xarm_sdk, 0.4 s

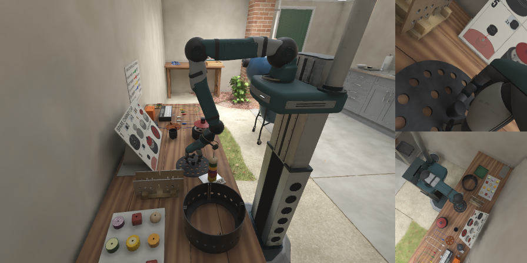R 414 -14 872, 0 0 -100, 100 -8 0, 19, tips 15 23 124, 15 71 126, 7 44 74. Base. Camera 468 757 1488, -8 -87 -48, -100 9 2
arm.set_servo_cartesian([414.5, -14.1, 871.7, -179.9, 0.1, 85.4])
arm.set_gripper_position(168)
arm.move_thumb(14.9, 23.3, 124.1)
arm.move_index(14.6, 70.7, 125.8)
arm.move_middle(6.6, 43.9, 74.1)
base.move(0.0, 0.0, 0.0)

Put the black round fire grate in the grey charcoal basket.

arm.set_servo_cartesian([414.3, -14.3, 872.1, -179.9, 0.0, 85.6])
arm.set_gripper_position(78)
arm.move_thumb(15.0, 30.4, 124.2)
arm.move_index(14.8, 62.0, 125.2)
arm.move_middle(6.6, 43.9, 74.2)
